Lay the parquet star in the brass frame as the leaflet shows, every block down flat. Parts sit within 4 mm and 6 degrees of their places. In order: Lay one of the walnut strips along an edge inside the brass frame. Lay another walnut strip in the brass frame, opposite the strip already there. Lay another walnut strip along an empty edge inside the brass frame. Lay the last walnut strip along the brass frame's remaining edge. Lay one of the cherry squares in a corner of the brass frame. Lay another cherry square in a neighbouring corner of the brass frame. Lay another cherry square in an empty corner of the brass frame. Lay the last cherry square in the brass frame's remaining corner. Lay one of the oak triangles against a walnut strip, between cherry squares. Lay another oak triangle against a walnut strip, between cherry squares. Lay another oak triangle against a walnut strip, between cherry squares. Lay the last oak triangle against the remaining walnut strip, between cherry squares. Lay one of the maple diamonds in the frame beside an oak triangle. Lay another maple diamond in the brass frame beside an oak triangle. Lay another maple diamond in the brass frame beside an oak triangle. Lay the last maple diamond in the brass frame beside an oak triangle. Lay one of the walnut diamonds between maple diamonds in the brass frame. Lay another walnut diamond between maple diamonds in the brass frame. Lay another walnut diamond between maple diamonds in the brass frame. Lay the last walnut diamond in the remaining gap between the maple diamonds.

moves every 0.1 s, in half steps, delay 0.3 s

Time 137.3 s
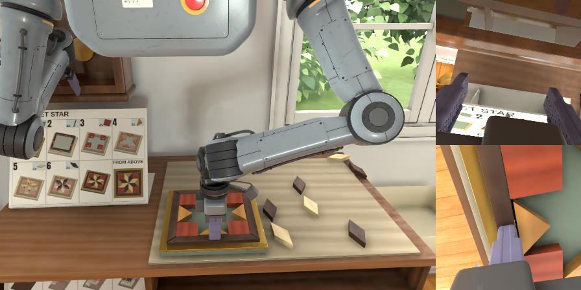C525 R497640407500600500495500600000e570555392 L375572498498583556600500505094e391568405

R496484501500500500540
R497470500500500500540
R500464500500500500540
R502478499500500500540
R500494500500500500540
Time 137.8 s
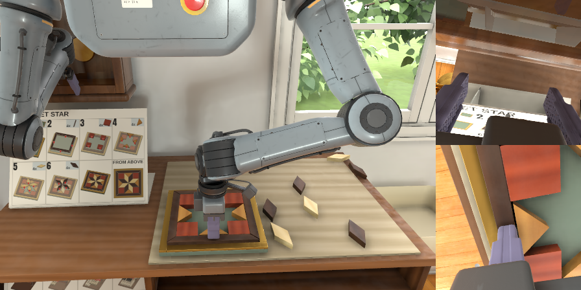C525 R496639407500600500495500600000e569556392 L375572498498583556600500505094e391568405

R501500502500500500540
R500500500500500500532
R500500500
hold
hold
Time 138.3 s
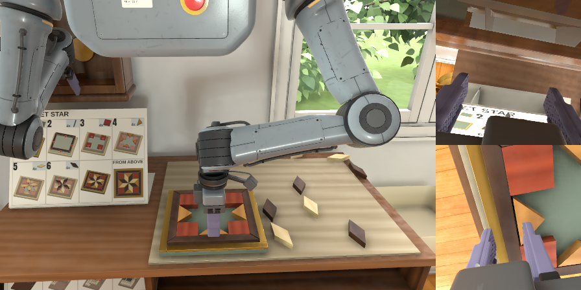C525 R496634407500600500495500600042e569556391 L375572498498583556600500505094e391568405

hold
R501502514e492496486
R501506527500500500460e488494481
R500516530500500500460e492498496
R503524530502500499460
R502518519
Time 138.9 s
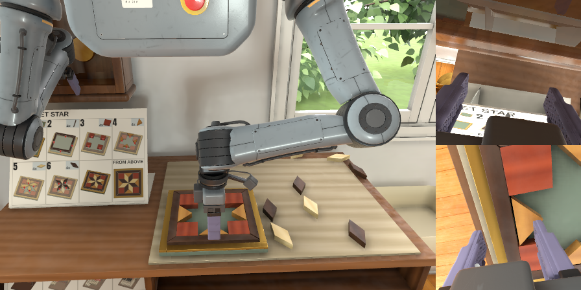C525 R496634409500600500495500600060e568555390 L375572498498583556600500505094e391568405

R500508507
R500508500
R502512499
R502514499498500501460
R499512498498500501469
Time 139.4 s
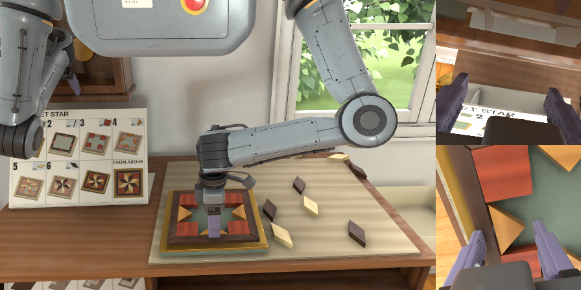C525 R496638415500600501495499600060e567556390 L375572498498583556600500505094e391568405

R499506498
R496506498
R496506495
hold
R495506494500498500500
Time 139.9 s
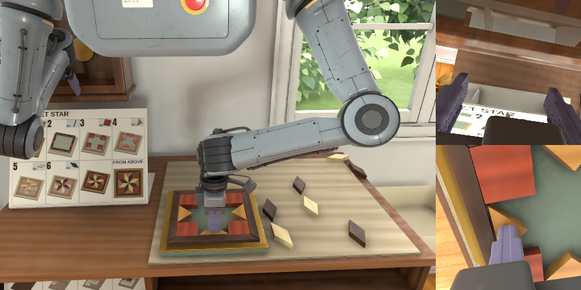C525 R496640414500600500495500600000e568555390 L375572498498583556600500505094e391568405

R495504494
R496496495
R498484497500500500540
R498470501500500500540
R500466500500500500540e487500490
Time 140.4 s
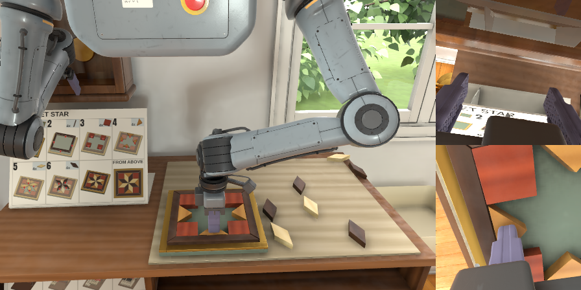C525 R496640414500600500495500600000e568555390 L375572498498583556600500505094e391568405

R500478500500500500540e488498487
R500494497499500498540e492498493
R500500500500500500540e497498500
R500500500500500500527
R500500500
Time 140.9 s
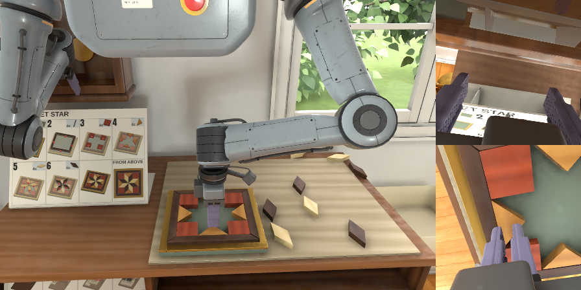C525 R496634414500600500494500600012e566555388 L375571498498583556600500505094e391568405

hold
R503500500500502500500
R513502500500506500500
R526504501500512500492
R547504502500524500500
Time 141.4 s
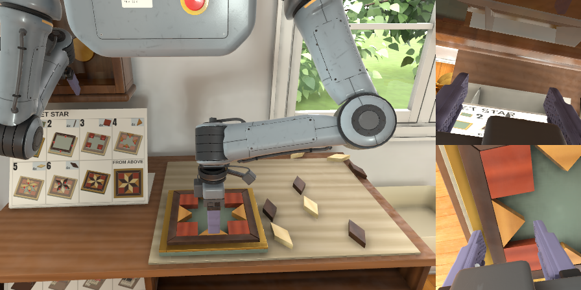C525 R496634414500600500494500600061e566555388 L375571498498583556600500505094e391568405

R568504504500534500500
R586502505500542500500
R598500506501550502500
R601500504501552502500
R598502504500550500500
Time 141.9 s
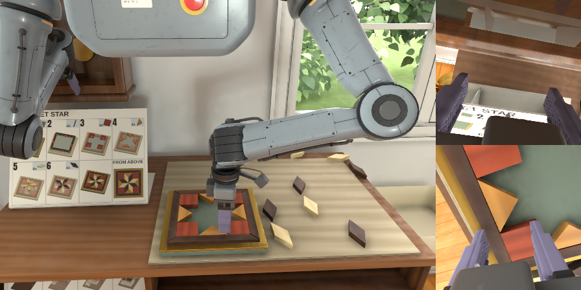C525 R506635414500600500512500599053e576549387 L375571498498583556600500505094e391568405

R586508505500546500500e572434536
R574516504501538502500e565454559
R554522505501528502500e543476550
R533524500498518501500e519490526
R514516499498510501500e506496508
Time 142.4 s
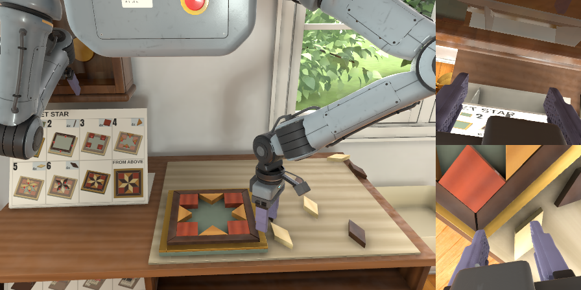C525 R532636415501600500555500583053e599528390 L375572498498583556600500505094e391568405

Re501498502
R502500499
hold
R499502498
R497510500
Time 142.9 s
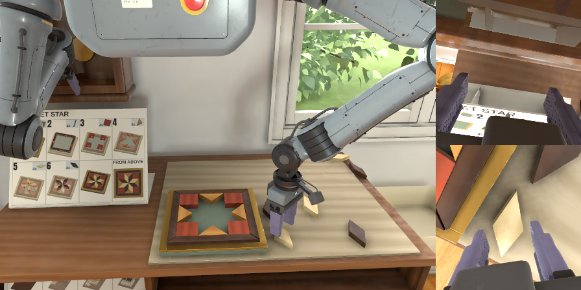C525 R541640416500600500568500574053e604524397 L375572498498583556600500505094e391568405

R497520500499498498500
R498522501
R498518501
R500512500
R500506500
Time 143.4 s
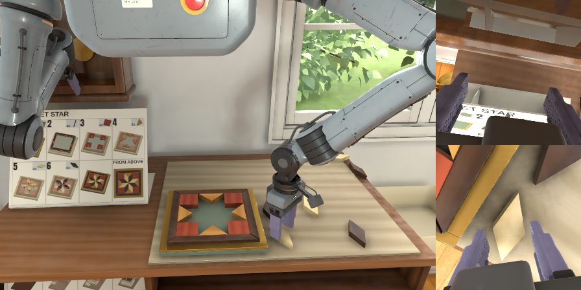C525 R540643416500600500567500574053e603526396 L375572498498583556600500505094e391568405

hold
hold
R500500500500500500477
hold
hold
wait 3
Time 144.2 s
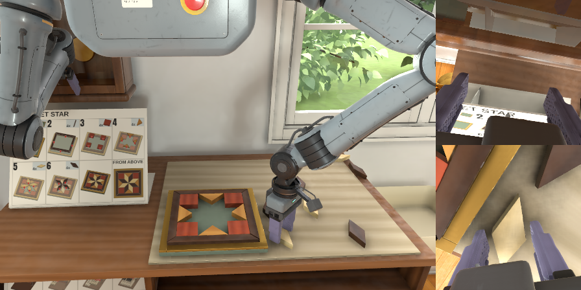C525 R540645416501600500567500574053e602528395 L375572498498583556600500505094e391568405

hold
hold
R500468500
R497442500e528470524
R488450501e521484527
R472470506e499508508
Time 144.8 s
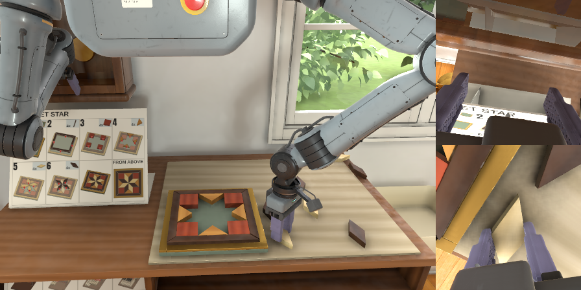C525 R540645416501600500567500574038e602528395 L375572498498583556600500505094e391568405

R443484508
R418490512
R398494514502500499500
R388498517e394602470
R394504515e389598486
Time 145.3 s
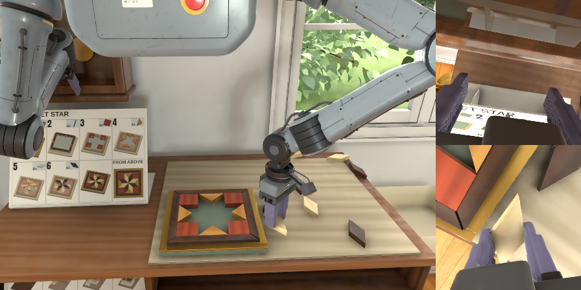C525 R536635417501600500567500574038e603527397 L375572498498583556600500505094e391568405

R410506513e404584505
R437506510
R462506506
R484508502
R496510501
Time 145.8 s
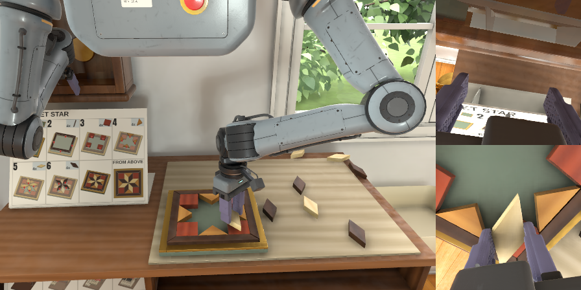C525 R506634421500600500567500574038e577551393 L375572498498583556600500505094e391568405

hold
hold
hold
hold
hold
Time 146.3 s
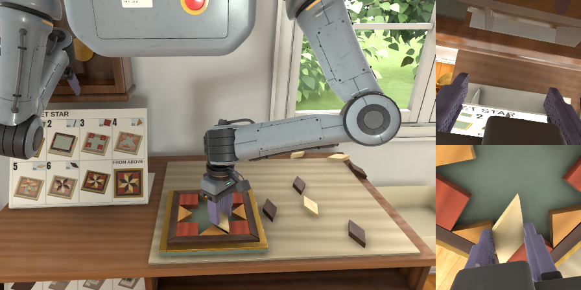C525 R500636422501600500567499574038e571556393 L375572498498583556600500505094e391568405

R501500502
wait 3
R498502501
R498506501500502503500
R497510500
R499512498
R499512498
R500510500
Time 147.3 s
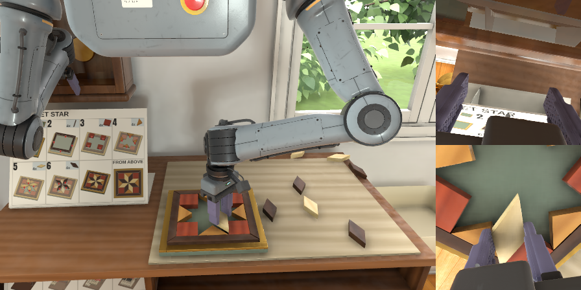C525 R500637422500600500567500574038e571555393 L375571498498583556600500505094e391568405

R502506499
hold
R502502499
hold
hold
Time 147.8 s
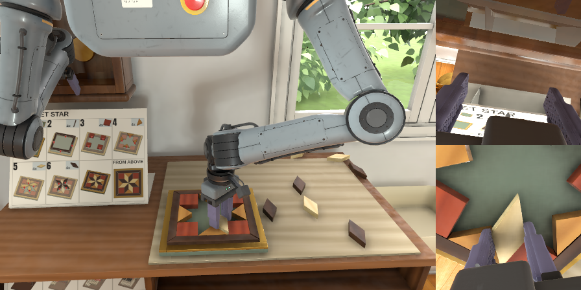C525 R500640422500600500567500574038e571554391 L375572498498583556600500505094e391568405

hold
R500500500500500500510
R500500500500500500506
hold
hold
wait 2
